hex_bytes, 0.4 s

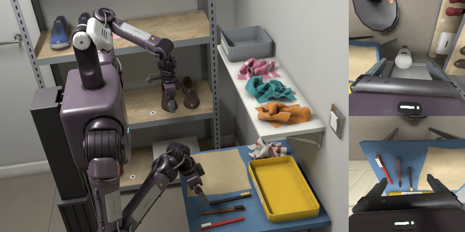R 2 1108 1098, 35 94 4, -18 3 98, 110. L -108 1026 1586, 0 100 0, -12 0 99, 110. Base. Camera 1207, -5 57 82, 100 9 0

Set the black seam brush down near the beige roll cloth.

7408208DE7EA8C78032E9800800800800800800000800800800
